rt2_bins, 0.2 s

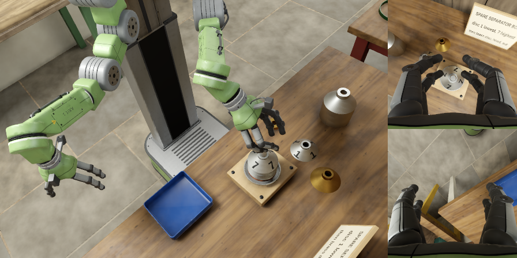R 298 -556 158, 0 0 -100, 59 81 0, 126, tips 18 -74 147, 18 74 147, -18 74 147, -18 -74 147. L 624 -86 220, 60 24 -77, 38 -93 0, 37, tips 19 27 147, 18 -27 147, -18 -27 147, -18 27 146. Base. Camera 889 -472 943, -50 29 -81, 66 74 -14

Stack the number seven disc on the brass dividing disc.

0 128 128 128 128 128 128 0 128 128 128 128 128 128 128 128 128 128 128 128 122 124 106 128 127 130 180 128 128 128 128 128 128 128 128 128 128 128 128 128 128 128
